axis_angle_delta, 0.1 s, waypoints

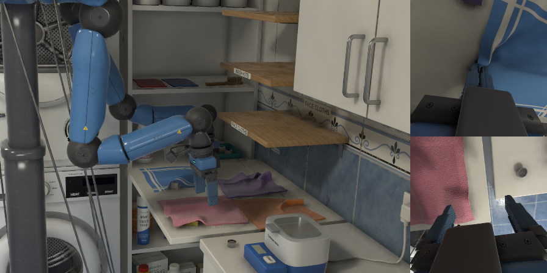R 362 -280 113, 14 0 -99, 0 -100 0, 94. L 546 213 13, 0 0 -100, -100 0 0, 7. Base. Camera -193 -1688 677, 35 90 -25, 94 -35 3

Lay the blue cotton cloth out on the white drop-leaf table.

right position: 0.1 0.0 0.0; rotation: 0.35 0.93 -0.06 0.5
left position: 0.1 0.1 0.5; rotation: -0.42 -0.53 0.74 0.3; gripper: 0.0
base: 0.0 0.0 0.0
